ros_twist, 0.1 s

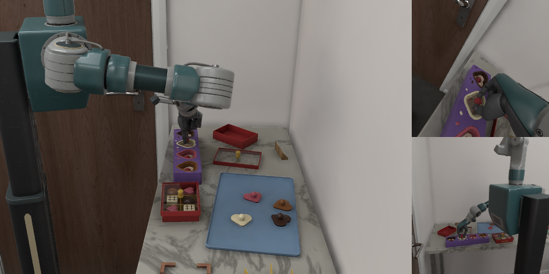R 418 160 64, 1 -1 -100, 35 94 0, 6, tips 15 32 124, 16 61 126, 6 44 66, -10 41 59, -22 41 53. Base. Camera 97 -1210 716, 25 87 -42, 96 -27 1

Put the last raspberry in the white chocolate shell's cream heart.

twist: {linear: {x: -0.002, y: 0.002, z: -0.018}, angular: {x: 0.00, y: 0.00, z: 0.00}}
gripper: {position: 0.000}
thumb: {thumb_x: 0.000, thumb_y: 0.000, thumb_z: 0.000}
index: {index_x: 0.000, index_y: 0.000, index_z: 0.000}
middle: {middle_x: 0.000, middle_y: 0.000, middle_z: 0.000}
ring: {ring_x: 0.000, ring_y: 0.000, ring_z: 0.000}
little: {little_x: 0.000, little_y: 0.000, little_z: 0.000}
cmd_vel: {linear: {x: 0.000, y: 0.000}, angular: {z: 0.00}}
